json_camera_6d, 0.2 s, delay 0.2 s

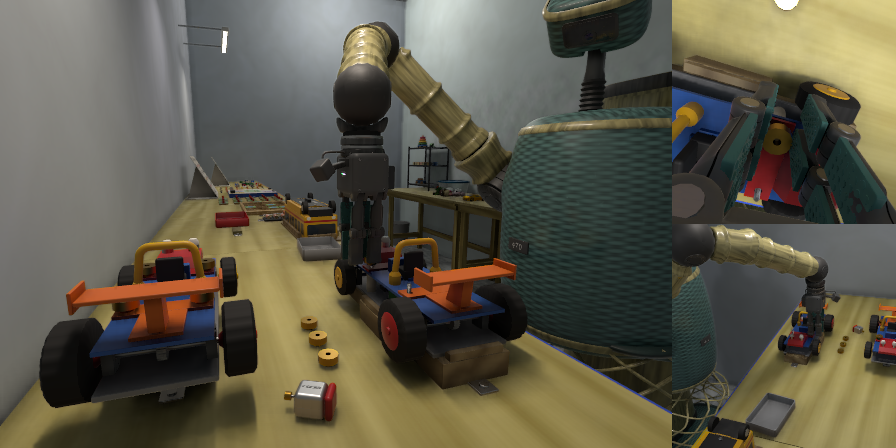R 39 40 569, 0 98 18, -32 -17 93, 22. Camera 246, 0 -98 -18
{"arm": {"position": [0.039, 0.040, 0.569], "rotation": [-0.949, 0.056, -0.310, -0.315, -0.167, 0.934], "gripper": 0.022}}

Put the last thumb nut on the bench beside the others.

{"arm": {"position": [0.040, 0.040, 0.566], "rotation": [-0.895, 0.079, -0.440, -0.447, -0.156, 0.881], "gripper": 0.011}}
